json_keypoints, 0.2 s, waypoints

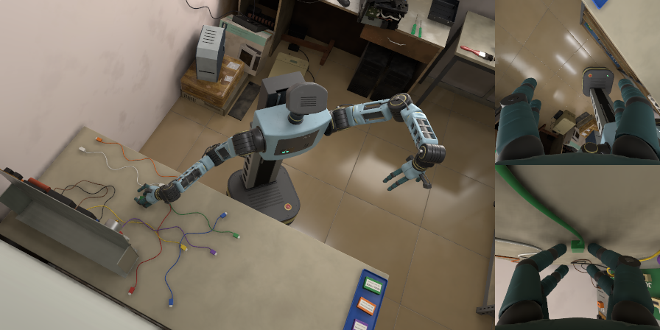R 31 -732 27, -39 -66 -64, 86 -51 0, 28, tips 18 -23 131, 19 22 131, -19 22 131, -19 -22 131. L 455 299 460, 0 0 -100, 0 -100 0, 112, tips 19 66 131, 19 -66 131, -19 -66 131, -19 66 131. Base. Camera 801 -591 1730, -41 22 -89, 32 94 8
{"right": {"points": [77.9, -652.4, 104.4, 10.5, -719.2, 27.1, 52.2, -743.9, 27.3], "thumb": [18.3, -22.6, 131.1], "index": [18.6, 22.0, 131.0], "middle": [-18.6, 22.0, 131.2], "ring": [-18.6, -22.2, 131.0]}, "left": {"points": [454.9, 299.4, 580.4, 454.8, 233.4, 460.4, 454.7, 365.1, 460.4], "thumb": [18.6, 66.1, 131.0], "index": [18.6, -66.1, 131.1], "middle": [-18.6, -66.1, 131.1], "ring": [-18.6, 66.1, 131.0]}, "base": [0.0, 0.0, 0.000]}

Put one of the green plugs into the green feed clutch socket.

{"right": {"points": [76.8, -653.6, 103.4, 10.1, -719.5, 24.6, 52.1, -744.1, 24.7], "thumb": [18.5, -22.7, 131.2], "index": [18.6, 22.3, 131.1], "middle": [-18.6, 22.2, 131.0], "ring": [-18.6, -22.3, 131.0]}, "left": {"points": [454.9, 299.2, 580.3, 454.9, 233.3, 460.4, 454.7, 365.0, 460.3]}, "base": [-0.1, 0.1, 0.000]}
